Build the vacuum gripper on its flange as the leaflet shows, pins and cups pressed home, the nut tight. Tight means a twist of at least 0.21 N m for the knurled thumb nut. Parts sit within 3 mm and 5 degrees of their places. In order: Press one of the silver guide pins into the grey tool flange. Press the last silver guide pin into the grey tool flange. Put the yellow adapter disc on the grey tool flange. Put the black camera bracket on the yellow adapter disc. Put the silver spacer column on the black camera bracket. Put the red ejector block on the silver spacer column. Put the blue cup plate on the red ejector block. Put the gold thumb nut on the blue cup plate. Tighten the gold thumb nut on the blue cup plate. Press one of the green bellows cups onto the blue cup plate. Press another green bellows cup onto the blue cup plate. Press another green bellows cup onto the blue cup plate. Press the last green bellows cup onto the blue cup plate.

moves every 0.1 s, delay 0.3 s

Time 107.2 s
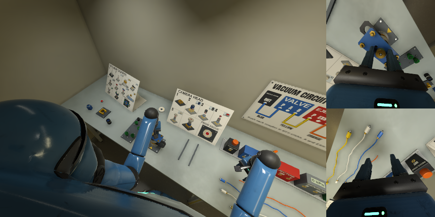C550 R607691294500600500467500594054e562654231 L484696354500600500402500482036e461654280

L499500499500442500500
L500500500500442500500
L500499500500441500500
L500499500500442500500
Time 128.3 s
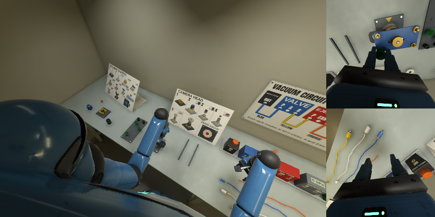C550 R607691294500600500467500594054e562654231 L497693353499600501437498578027e464654282

hold
L499505500
L499501500
L500500500
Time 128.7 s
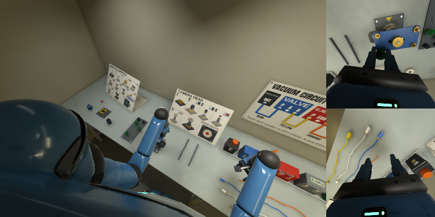C550 R607691294500600500467500594054e562654232 L497693354499600502437498578027e465654283

hold
hold
hold
L500500500500500500515
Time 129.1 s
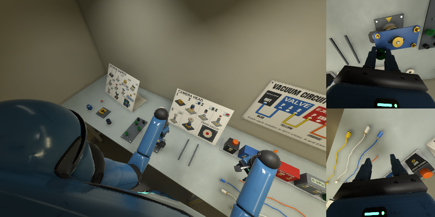C550 R607691294500600500467500594054e562654231 L497693352499600501437498578027e464654281

L500500500500500500513
hold
hold
hold
hold
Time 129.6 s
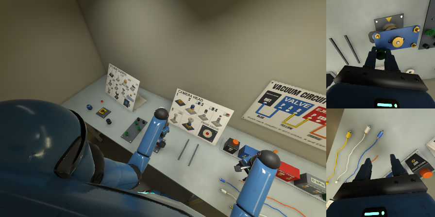C550 R607691294500600500467500594054e562654231 L497693353499600501437498578027e464654281

L500498500
L500491500
L499485500
L497485501500498500500
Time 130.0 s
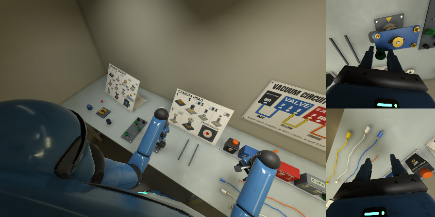C550 R607691294500600500467500594054e562654231 L497693353499600501437498578040e464654281

L492488505499495500500
L475492516499487499500
L458496527500479499500
L453497531500475500500
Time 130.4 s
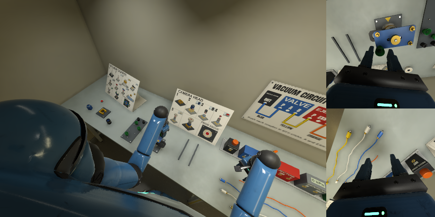C550 R607691294500600500467500594054e562654231 L496688353499600501435498576040e465653284

L455499529500473500500
L457514528500473500500
L458530527500473500500
L459538526500473500500
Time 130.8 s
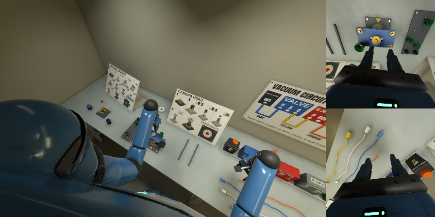C550 R607691294500600500467500594054e562654231 L481686363500600501417500556040e463652289

L460540526500474500500
L466540522500478500500
L473538517501483501500
L485531510501490501500
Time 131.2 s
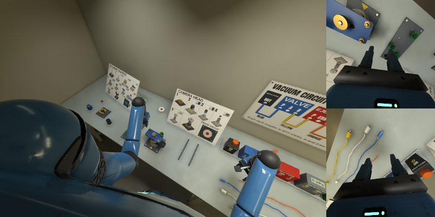C550 R607691294500600500467500594054e562654231 L462697375501600500402501518040e458650296

L495521504501496500500
L500511501
L501504499
hold
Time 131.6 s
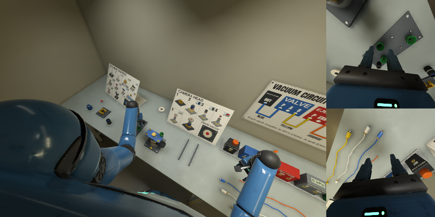C550 R607691294500600500467500594054e563654231 L450714382501600499400501491040e455647303

hold
hold
L501504499
L502509498
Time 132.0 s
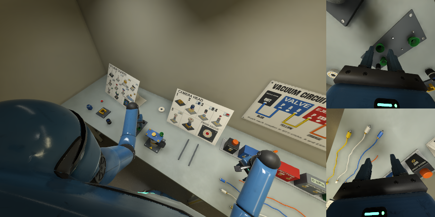C550 R607691294500600500467500594054e562654231 L450716382501600500400501491040e455647303

L502514498
L501517499
L500514499
L500508500
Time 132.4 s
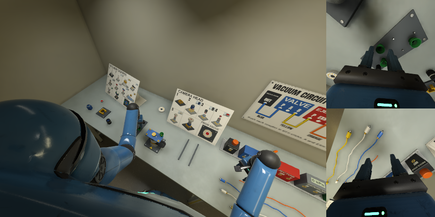C550 R607691294500600500467500594054e562654231 L451719382501600500400501491040e455647303

L500504500
L500503500
hold
hold
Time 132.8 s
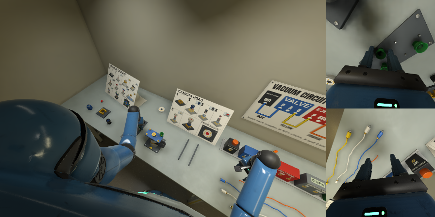C550 R607691294500600500467500594054e562654231 L451724382501600500400501491040e455647304

hold
L500500500500500501461
hold
L500500500500500500500
hold
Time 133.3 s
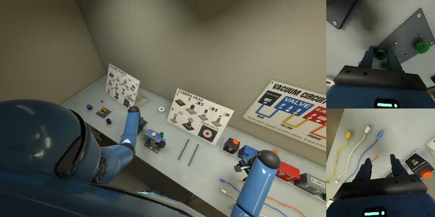C550 R607691294500600500467500594054e562654231 L451724382501600500400501491040e455647304

hold
hold
L500496499
L500489499
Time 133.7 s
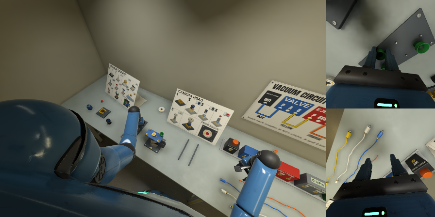C550 R607691294500600500467500594054e562654231 L451724382500600500400500491027e455647304

L502477498
L506465494500501500500
L513458487500503500500
L522456479499505500500
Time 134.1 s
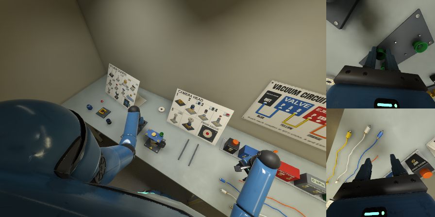C550 R607691294500600500467500594054e562654231 L451722382500600500400500491026e455647303

L529457473499507500500
L531459470499507500500
L533462469500507499500
L535466468502507499500
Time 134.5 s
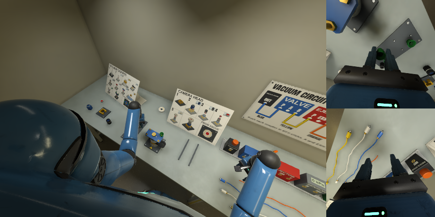C550 R607691294500600500467500594054e562654231 L457705376500600501400500495026e457650296

L538474465503508499500
L541484462504508498500
L540494463503507498500
L536502466500506499500
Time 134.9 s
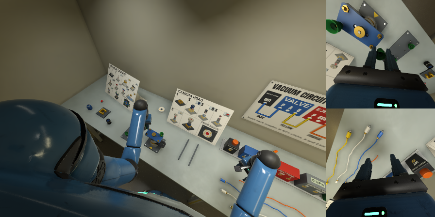C550 R607691294500600500467500594054e562654231 L471688363500600503400500506026e460653286

L526508474497504500500
L513513486495502501500
L504513495495501501500
L501507499
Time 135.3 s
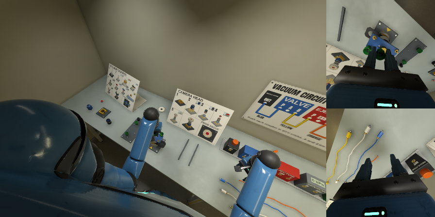C550 R607691294500600500467500594054e562654232 L488684348502600507401501517026e460655274

L500502500498500500500
L500501499
hold
hold
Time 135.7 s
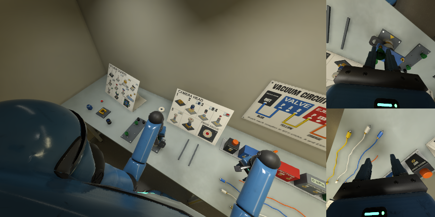C550 R607691294500600500467500594054e562654231 L491689344501600501402501518026e460655273

L500500500
hold
hold
L499503499501500501500
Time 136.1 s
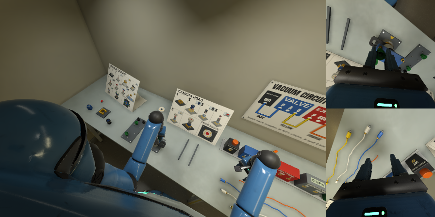C550 R607691294500600500467500594054e562654231 L491689344501600500402501518026e460655274

L499506499
L500506499500500501500
L500505499
L500506500
L500508500
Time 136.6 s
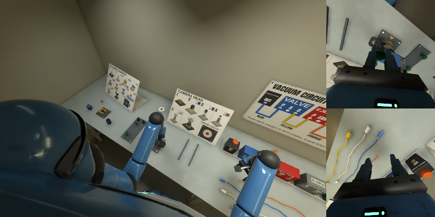C550 R607691294500600500467500594054e562654231 L491691343500600500402500518026e460655273

L500508500
L500509500
hold
hold
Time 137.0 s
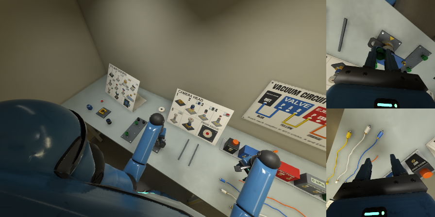C550 R607691294500600500467500594054e562654231 L491693343499600500402499518026e460655273

L500505500
L500501499
L500500499
hold
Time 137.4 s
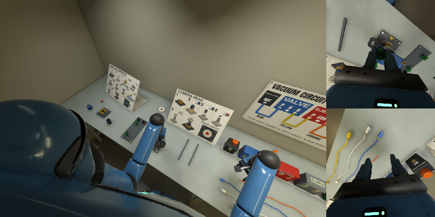C550 R607691294500600500467500594054e562654232 L491693344499600501402499518026e460655273

hold
L500500500500500499515
L500500500500500499513
hold
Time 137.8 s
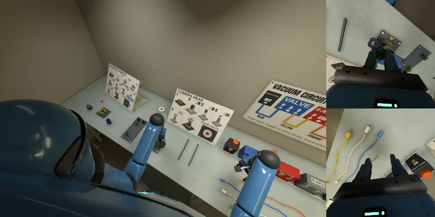C550 R607691294500600500467500594054e562654231 L491693343499600500402499518026e460655272

hold
L500498500500500500500
L500491500
L500482500502500499500
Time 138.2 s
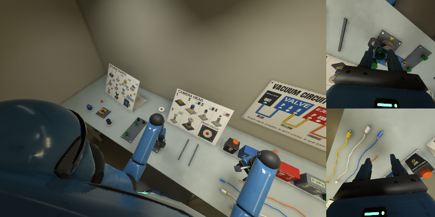C550 R607691294500600500467500594054e562654231 L491693343499600500402499518041e460655272

L499469502507500496500
L495460506512498494500
L477468513511492496500
L459484519506487499500
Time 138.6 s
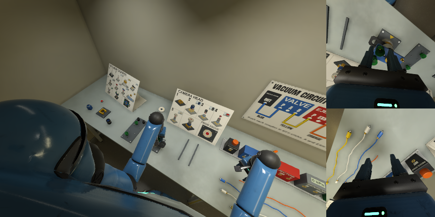C550 R607691294500600500467500594054e562654231 L491688343501600503402500518039e460655273

L450505521498484501500
L449522521492482502500
L451532520489482502500
L453535518489482501500
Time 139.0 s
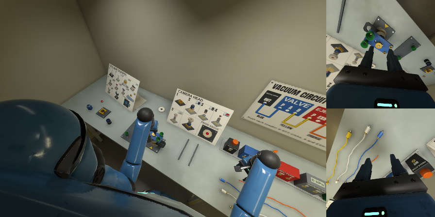C550 R607691294500600500467500594054e562654232 L479677350504599516400503505039e458655271

L454536518493482500500
L454536519498482500500
L453535519500482501500
L454535519500482501500
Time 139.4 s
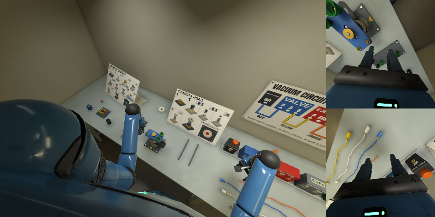C550 R607691294500600500467500594054e562654231 L458691358500600501403501478039e457654279

L458533518501484501500
L464529516501487501500
L477522511501491500500
L488516505500495500500
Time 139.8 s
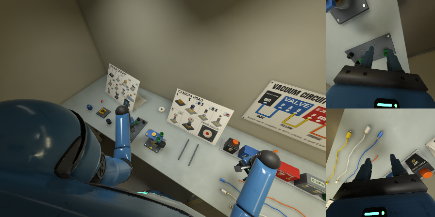C550 R607691294500600500467500594054e562654231 L438706366500600499412500453039e454653287

L496509501500498501500
hold
hold
L500500500
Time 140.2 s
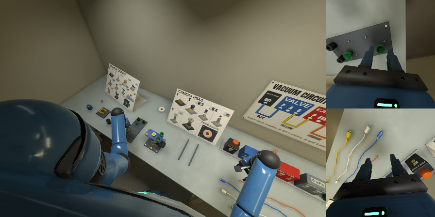C550 R607691294500600500467500594054e562654231 L429715370500600500418500443039e450651293

hold
hold
L499504500
L499509501
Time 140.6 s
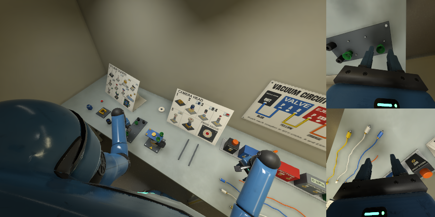C550 R607691294500600500467500594054e562654231 L429715370500600500418500443039e450651293

L499514501
L499517501
L500514500
L500508500
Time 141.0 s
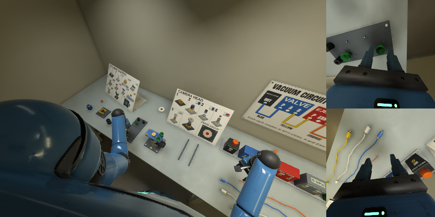C550 R607691294500600500467500594054e562654231 L428718370500600500418500443039e450651294

L500505500
L500503500
hold
hold
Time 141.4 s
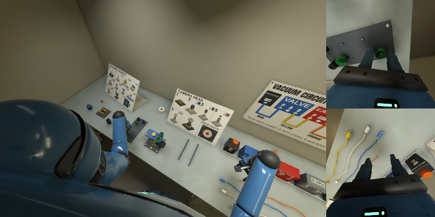C550 R607691294500600500467500594054e562654231 L428724370500600500418500443039e450650295

L500500500500500500461
hold
hold
hold
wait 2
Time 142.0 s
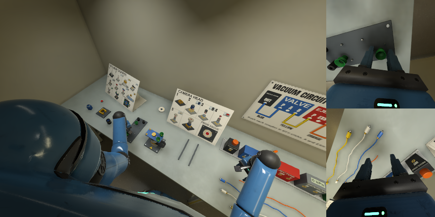C550 R607691294500600500467500594054e562654231 L428724371500600500418500443038e449650295

L500498499
L500493499
L502486500500501500500
L509476499500504500500
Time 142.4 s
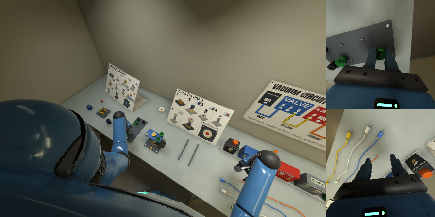C550 R607691294500600500467500594054e562654231 L428724370500600500418500443026e449650295

L519468497500509500500
L533467496500516500500
L544470494499521499500
L549471494499523499500
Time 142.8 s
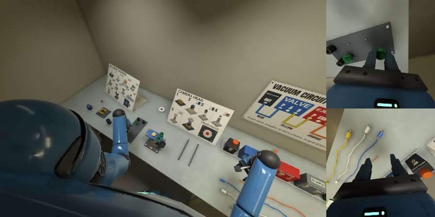C550 R607691294500600500467500594054e563654231 L433714370500600501414500448026e451651292

L549472494500523500500
L549472495500523500500
L548473494499523499500
L544475495499522499500
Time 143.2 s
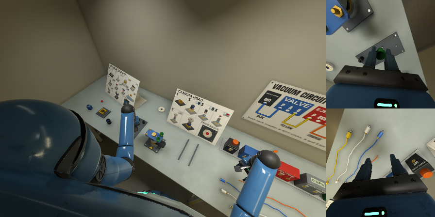C550 R607691294500600500467500594054e562654231 L450703368500600500403500475026e455652289

L538478496500519500500
L528484497500513500500
L517491498500508499500
L508498499499504499500
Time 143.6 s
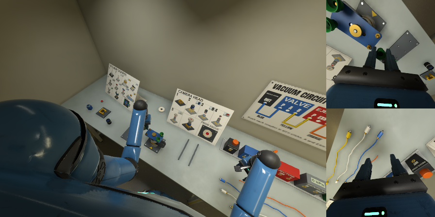C550 R607691294500600500467500594054e562654231 L470691366500600500400500508026e460652288

L502502500
L500503500500500500500
L500503500
hold
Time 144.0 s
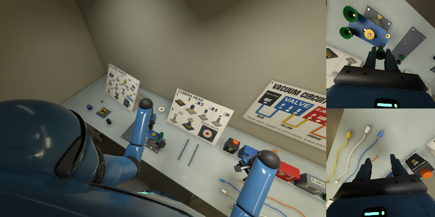C550 R607691294500600500467500594054e562654231 L476688365500600500402500518026e462652290

hold
hold
L499503499500500501500
L499507499500500502500
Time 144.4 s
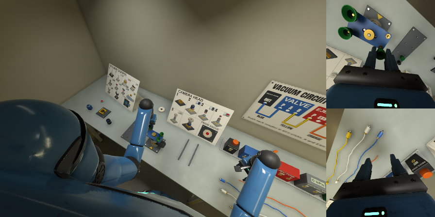C550 R607691294500600500467500594054e562654231 L476689365500600500402500518026e462652289

L500507499
L500506500
L500506500
L500507500
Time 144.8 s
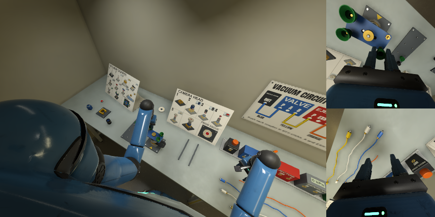C550 R607691294500600500467500594054e562654231 L476691365498600500402498518026e462652289

L500507500501500500500
L500509499
L500510499
L500509499
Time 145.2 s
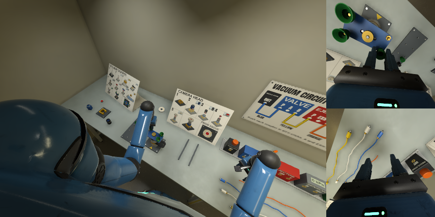C550 R607691294500600500467500594054e562654232 L476693365497600501402497518026e462652289

L500505499
L500501499
L500500499
hold
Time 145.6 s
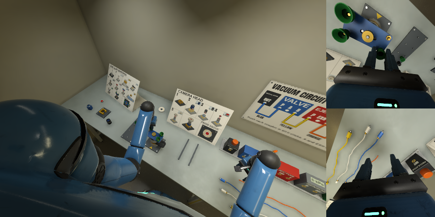C550 R607691294500600500467500594054e562654232 L476693366498600502402497518026e462652289

hold
L500500499499500500514
L500500499499500500513
hold
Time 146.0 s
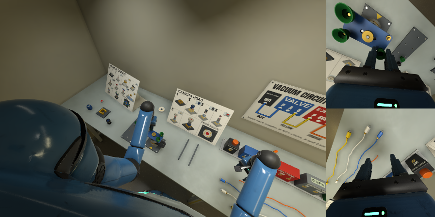C550 R607691294500600500467500594054e562654231 L476693365498600501402497518026e462652288

hold
L500498500
L500492500
L500486501
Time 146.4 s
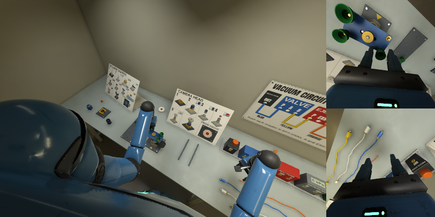C550 R607691294500600500467500594054e562654231 L476693365498600500402497518039e462652288

L499483501
L496483504500501500500
L483486515500505499500
L470490528499508499500
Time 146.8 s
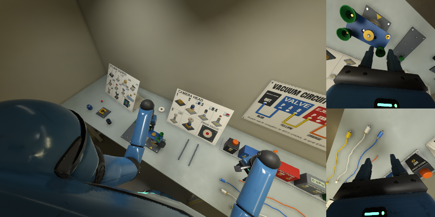C550 R607691294500600500467500594054e562654231 L476688365498600501402498518039e462652289

L465495532499511500500
L467502531500512500500
L470520528500511500500
L473537526500511500500
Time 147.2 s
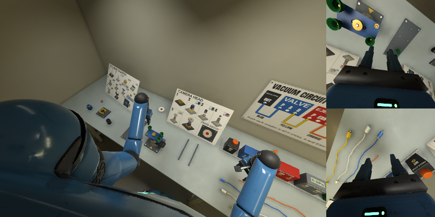C550 R607691294500600500467500594054e562654232 L467684374499600500404499527039e461650296

L474545524500512500500
L475545523501511500500
L477542521501510500500
L480537518501509499500
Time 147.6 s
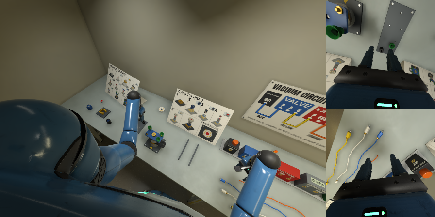C550 R607691294500600500467500594054e562654231 L454695385500600499410500544039e457646305

L487527512501506500500
L494518506
L499509502
L501502500
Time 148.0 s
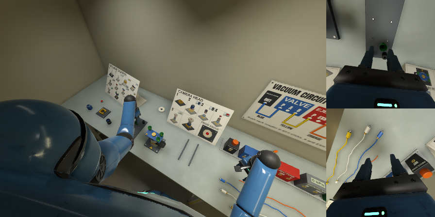C550 R607691294500600500467500594054e562654231 L444713394500600499418501557039e452640316

L501500499
hold
hold
L500503500500505500500
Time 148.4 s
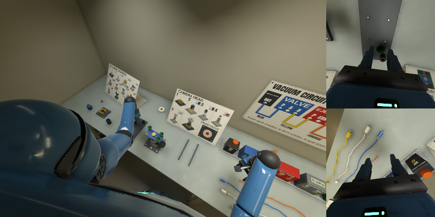C550 R607691294500600500467500594054e562654231 L444716395500600500418500557039e452639318

L500506500500509500500
L500512499500511500500
L500517499500511500500
L500516499500507500500
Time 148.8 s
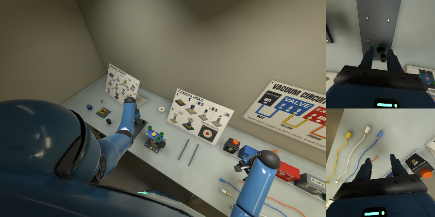C550 R607691294500600500467500594054e562654231 L444717395500600500421500561039e452639317

L500510500
L500506501
L500504500
hold
